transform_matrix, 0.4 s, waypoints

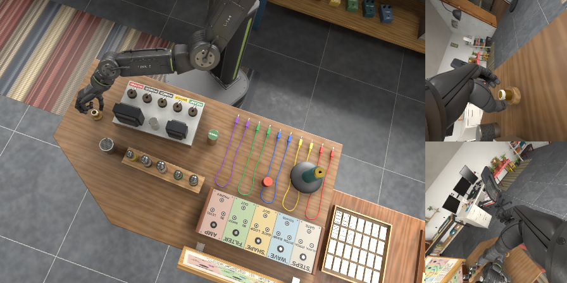R 563 -190 1290, 15 96 -24, 91 -23 -35, 81, tips 13 -10 103, 18 89 104, 3 90 105, -11 90 102, -24 88 86. L 619 50 870, 29 33 -90, -86 49 -10, 38, tips 13 -14 104, 20 -64 105, 6 -65 105, -9 -34 55, -18 -32 50. Base. Camera 600 570 1821, -23 -16 -96, -75 66 7
right matrix: 0.396 0.905 0.153 0.563 0.167 -0.235 0.958 -0.190 0.903 -0.354 -0.244 1.290; gripper: 0.081; thumb: 0.013 -0.010 0.103; index: 0.018 0.089 0.104; middle: 0.003 0.090 0.105; ring: -0.011 0.090 0.102; little: -0.024 0.088 0.086
left matrix: -0.408 -0.864 0.294 0.619 -0.804 0.493 0.332 0.050 -0.432 -0.101 -0.896 0.870; gripper: 0.038; thumb: 0.013 -0.014 0.104; index: 0.020 -0.064 0.105; middle: 0.006 -0.065 0.105; ring: -0.009 -0.034 0.055; little: -0.018 -0.032 0.050
base: 0.000 0.000 0.000

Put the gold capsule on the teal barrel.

right matrix: 0.395 0.906 0.153 0.563 0.167 -0.234 0.958 -0.190 0.903 -0.352 -0.244 1.291
left matrix: -0.406 -0.865 0.296 0.624 -0.808 0.491 0.326 0.057 -0.427 -0.107 -0.898 0.853; gripper: 0.024; thumb: 0.013 -0.020 0.104; index: 0.020 -0.056 0.105; middle: 0.006 -0.056 0.105; little: -0.018 -0.032 0.049
